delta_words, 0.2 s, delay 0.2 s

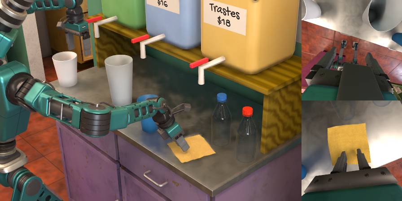R 66 1002 1533, 43 88 19, 42 -1 -91, 33. L -331 769 1916, 0 100 0, 72 0 -69, 94. Camera 1841, -2 47 88, 100 5 0

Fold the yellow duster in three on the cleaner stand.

R left 36 up 16 away 2 tipaway 4 cw 5 tipright 9 close 9 L right 0
